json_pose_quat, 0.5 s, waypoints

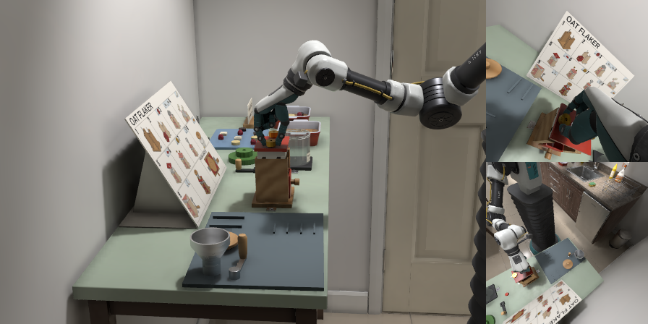R 496 -464 170, 0 0 -100, 94 -34 0, 8, tips 13 31 124, 15 63 125, 7 45 63, -10 43 56, -22 42 51. Base. Camera 728 986 609, -10 -94 -32, -99 12 -4
{"arm": {"position": [0.496, -0.464, 0.170], "rotation": [0.000, 0.818, 0.575, -0.002], "gripper": 0.008, "thumb": [0.013, 0.031, 0.124], "index": [0.015, 0.063, 0.125], "middle": [0.007, 0.045, 0.063], "ring": [-0.010, 0.043, 0.056], "little": [-0.022, 0.042, 0.051]}, "base": [0.000, 0.000, 0.000]}

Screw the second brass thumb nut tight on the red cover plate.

{"arm": {"position": [0.495, -0.464, 0.170], "rotation": [0.000, 0.866, 0.500, -0.001], "gripper": 0.000, "thumb": [0.024, 0.055, 0.115], "index": [0.019, 0.040, 0.116], "ring": [-0.011, 0.043, 0.056], "little": [-0.021, 0.041, 0.051]}}
